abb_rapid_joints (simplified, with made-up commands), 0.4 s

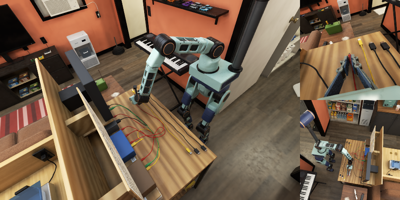R joints 10 63 -1 94 101 -49 -31, 525 -306 24, -1 -76 -65, -100 1 0, 11. Torso joints 429. Base. Camera 800 487 889, -32 -58 -74, -80 59 -11
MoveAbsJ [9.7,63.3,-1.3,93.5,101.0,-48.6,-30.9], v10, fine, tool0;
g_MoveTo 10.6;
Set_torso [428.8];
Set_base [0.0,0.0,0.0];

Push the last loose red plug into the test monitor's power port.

MoveAbsJ [9.2,60.2,-1.4,96.6,99.8,-47.9,-31.0], v40, fine, tool0;
g_MoveTo 0.0;
